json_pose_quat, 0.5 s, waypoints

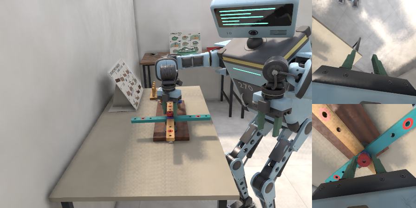R 526 -141 125, 0 0 -100, -55 84 0, 46. L 414 332 211, 0 1 -100, 0 100 1, 48. Base. Camera 1037 789 617, -39 -84 -38, -89 45 -7
{"right": {"position": [0.526, -0.141, 0.125], "rotation": [0.001, 0.287, -0.958, -0.001], "gripper": 0.046}, "left": {"position": [0.414, 0.332, 0.211], "rotation": [0.000, 0.002, 1.000, 0.003], "gripper": 0.048}, "base": [0.000, 0.000, 0.000]}

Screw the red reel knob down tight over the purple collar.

{"right": {"position": [0.527, -0.141, 0.125], "rotation": [0.001, 0.424, -0.906, -0.001]}, "left": {"rotation": [0.001, -0.005, 1.000, -0.001]}}
